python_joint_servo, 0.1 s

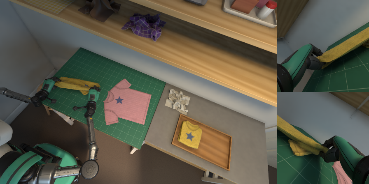R joints 94 68 -76 107 22 -19 63, 712 -206 43, 64 27 -72, 67 26 69, 0, tips 18 47 121, 22 63 126, 4 60 124, -13 56 122, -27 58 109. L joints 112 36 -96 117 8 -91 97, 656 72 40, 67 10 -74, -72 -16 -67, 0, tips 17 -47 121, 20 -61 126, 4 -59 125, -13 -53 122, -28 -55 109. Torso joints 79. Base. Camera 325 -625 1007, 48 9 -87, 39 -91 12
right.servo_j([1.647, 1.182, -1.321, 1.871, 0.393, -0.333, 1.101])
right.gripper.move(0.000)
right.move_thumb(0.018, 0.047, 0.121)
right.move_index(0.022, 0.063, 0.126)
right.move_middle(0.004, 0.060, 0.124)
right.move_ring(-0.013, 0.056, 0.122)
right.move_little(-0.027, 0.058, 0.109)
left.servo_j([1.947, 0.626, -1.668, 2.043, 0.138, -1.585, 1.697])
left.gripper.move(0.000)
left.move_thumb(0.017, -0.047, 0.121)
left.move_index(0.020, -0.061, 0.126)
left.move_middle(0.004, -0.059, 0.125)
left.move_ring(-0.013, -0.053, 0.122)
left.move_little(-0.028, -0.055, 0.109)
torso.move(0.079)
base.move(0.000, 0.000, 0.000)

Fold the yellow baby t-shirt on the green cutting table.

right.servo_j([1.550, 1.189, -1.252, 1.883, 0.273, -0.317, 1.181])
right.move_thumb(0.018, 0.060, 0.115)
right.move_index(0.020, 0.048, 0.120)
right.move_middle(0.005, 0.054, 0.122)
left.servo_j([1.929, 0.620, -1.694, 2.050, 0.078, -1.600, 1.721])
left.move_thumb(0.018, -0.062, 0.114)
left.move_index(0.020, -0.044, 0.120)
left.move_middle(0.004, -0.054, 0.123)
left.move_ring(-0.013, -0.054, 0.122)
